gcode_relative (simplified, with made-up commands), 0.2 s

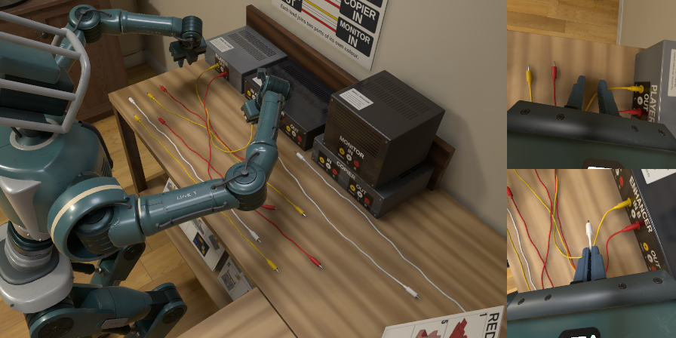R 588 -49 113, 9 49 -87, 98 -18 0, 3. L 585 342 99, 9 49 -87, 99 -16 1, 23. Base. Camera -39 -844 993, 42 53 -73, 80 -60 2

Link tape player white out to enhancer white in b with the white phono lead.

T1 G91 G1 X6.7 Y41.6 Z-6.6 A0.0 B0.0 C0.0 S0.1
